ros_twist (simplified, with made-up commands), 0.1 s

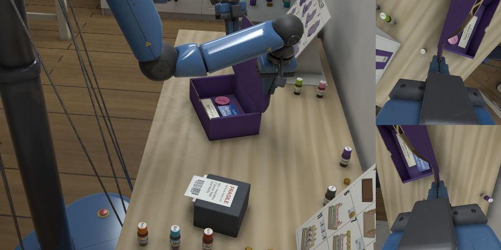R 526 -241 190, 9 33 -94, 96 -26 0, 6. L 571 72 192, 0 -34 -94, -100 1 0, 6. Base. Camera -112 -1176 851, 32 75 -58, 93 -37 2

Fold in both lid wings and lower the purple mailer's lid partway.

right_twist: {linear: {x: -0.078, y: 0.046, z: 0.000}, angular: {x: -0.01, y: -0.07, z: -1.77}}
right_gripper: {position: 0.000}
left_twist: {linear: {x: -0.084, y: -0.022, z: -0.005}, angular: {x: -0.04, y: -0.08, z: 1.74}}
left_gripper: {position: 0.001}
cmd_vel: {linear: {x: 0.000, y: 0.000}, angular: {z: 0.00}}
